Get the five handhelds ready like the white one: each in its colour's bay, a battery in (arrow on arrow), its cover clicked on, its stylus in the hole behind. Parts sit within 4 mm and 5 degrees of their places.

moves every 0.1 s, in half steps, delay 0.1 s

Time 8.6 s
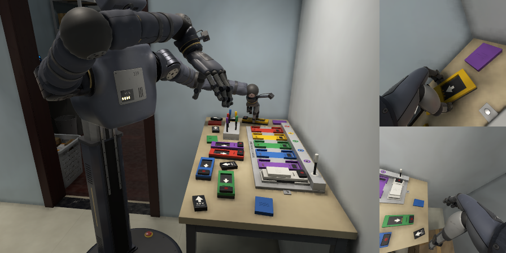C520 R515546437500600500578500437096t515488623i521606624m504606625r487607622l472604602e450501385 L594625625500600500465500406052t515488624i524421625m507421625r491459557l479460552e505563602

L500466498500502500500
L499456494500506500500
L496468484500518500500r500498499l500499499e482494510
L494486475500534500500e468498514
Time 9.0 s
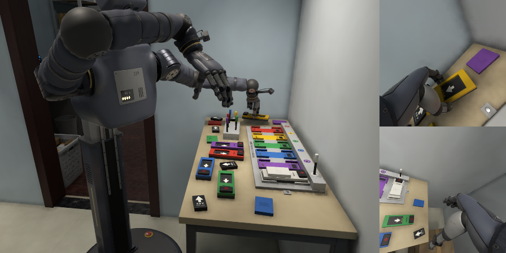C520 R515546437500600500578500437096t515488623i521606624m504606625r487607622l472604602e450501385 L594618624500600500459500409052t515488624i523421625m506421625r490458556l478458551e503562604

L486496460502552500500e449524510
L482498449501568498500e433540506
L478500442501580498500e428544501
L477500438501584498500e433540495
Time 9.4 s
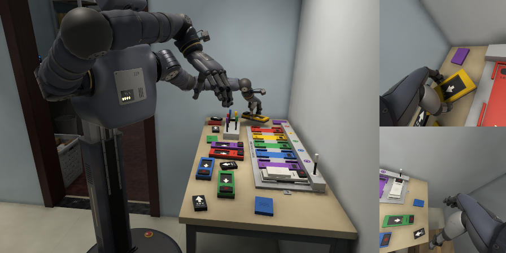C520 R515546437500600500578500437096t515488623i521606624m504606625r487607622l472604602e450502385 L591617613501600501421502439052t515488624i523421625m506421625r490457556l478458551e490568605

L478500435501586496500e446528496
L483500436501586496500e462522495
L489502437499586496500e481508498
L494500433499588496500e501492504
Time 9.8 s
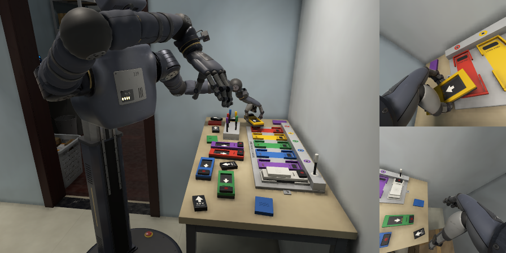C520 R515546437500600500578500437096t515488623i521606624m504606625r487607622l472604602e450501385 L587617599504600500400504499052t515488624i523421625m506421625r490457556l478458551e481573604

L501500434499588496500
L509502432498586499500
L518502430496586499500
L525500430496588499500
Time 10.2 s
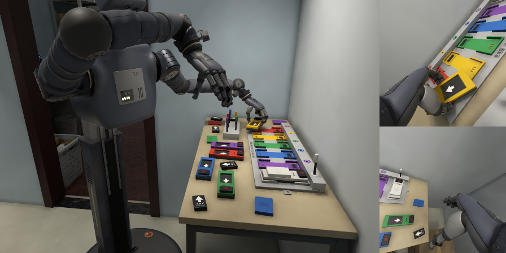C520 R515546437500600500578500437096t515488623i521606624m504606625r487607622l472604602e450502385 L588617586506600497416506553052t515488624i523421625m506421625r490457556l478458551e486571605

L528500429498588499500
L530500429497584497500
L525498443495570497500
L520498456498554499500
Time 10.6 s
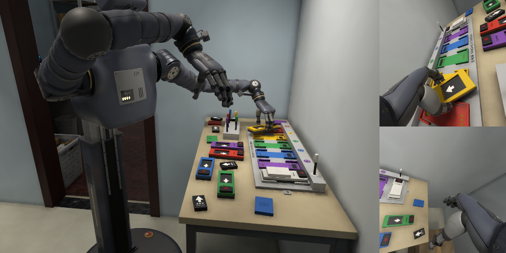C520 R515546437500600500578500437096t515488623i521606624m504606625r487607622l472604602e450501385 L594618571503600491464509593052t515488624i523421625m506421625r490457556l478458551e507568600

L518498463498548500500
L516498465498544500500
L515498468498542499500
L512500472500534498500
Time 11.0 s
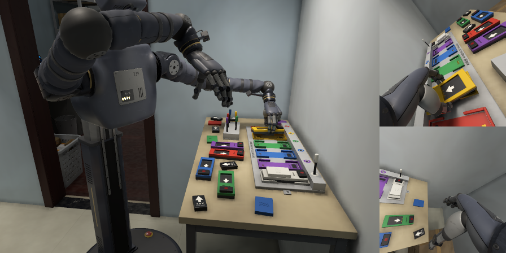C520 R515546437500600500578500437096t515488623i521606624m504606625r487607622l472604602e450501385 L598618562499599489504511599052t515488624i523421625m506421625r490457556l478458551e526563588

L508498482500522500500
L502498489500510500500
hold
hold
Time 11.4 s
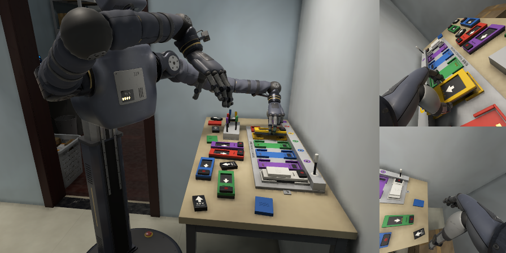C520 R515546436500600500578500437096t515488623i521606624m504606625r487607622l472604602e450501385 L599617559498599489514511598052t515488624i523421625m506421625r490457556l478458551e530564584

hold
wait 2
L498506500500498498500
L496512499497498497500
L496516499497498497500
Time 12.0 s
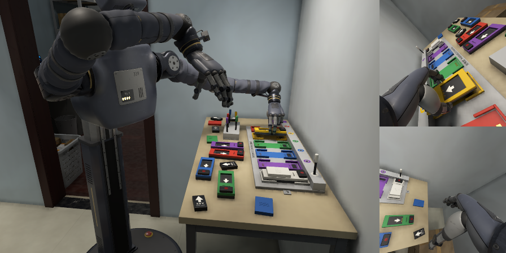C520 R515546436500600500578500437096t515488623i521606624m504606625r487607622l472604602e450502385 L599618559499599489513511598052t515488624i523421625m506421625r490457556l478458551e530564584

L498516500
L500510502
L501506504502500500500
L500504500508500498500
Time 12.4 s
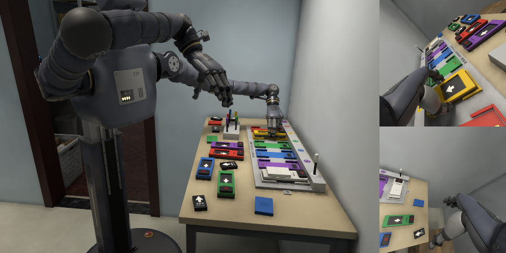C520 R515546437500600500578500437096t515488623i521606624m504606625r487607622l472604602e450502385 L599621559501599487513512598052t515488624i523421625m506421625r490457556l478458551e529565584

L497506497514500497500
L499508494514500497500
L499508494512500499500
L499504496508500500500
